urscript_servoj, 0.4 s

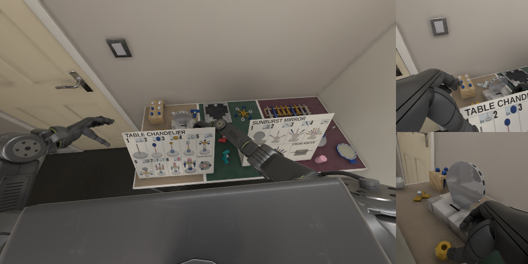R joints 27 11 -42 46 89 -33 -36, 525 -28 47, -16 53 -83, 91 41 9, 23, tips 13 14 105, 13 64 105, 5 36 62, -8 34 56, -18 33 50. L joints -28 47 32 132 74 -64 30, 381 303 353, 5 -57 -82, -100 -9 0, 81, tips 13 10 103, 18 -89 104, 3 -90 105, -11 -90 102, -24 -88 86. Torso joints 909. Base. Head -5 61. Camera 118 -4 781, 48 -4 -87, -9 -100 0
servoj([0.4797, 0.1981, -0.7272, 0.8098, 1.5531, -0.5696, -0.6291]) # right
rq_move(182) # right
set_thumb([0.013, 0.014, 0.105]) # right
set_index([0.013, 0.064, 0.105]) # right
set_middle([0.005, 0.036, 0.062]) # right
set_ring([-0.008, 0.034, 0.056]) # right
set_little([-0.018, 0.033, 0.050]) # right
servoj([-0.4906, 0.8123, 0.5573, 2.3047, 1.2888, -1.1233, 0.5175]) # left
rq_move(0) # left
set_thumb([0.013, 0.010, 0.103]) # left
set_index([0.018, -0.089, 0.104]) # left
set_middle([0.003, -0.090, 0.105]) # left
set_ring([-0.011, -0.090, 0.102]) # left
set_little([-0.024, -0.088, 0.086]) # left
set_torso([0.909])
set_base([0.000, 0.000, 0.0000])
set_head([-0.0863, 1.0636])

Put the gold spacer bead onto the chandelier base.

servoj([0.4455, 0.1664, -0.6746, 0.7570, 1.6286, -0.5938, -0.7525]) # right
set_thumb([0.013, 0.015, 0.104]) # right
set_index([0.013, 0.065, 0.105]) # right
set_middle([0.005, 0.037, 0.062]) # right
set_base([0.000, 0.000, -0.0001])
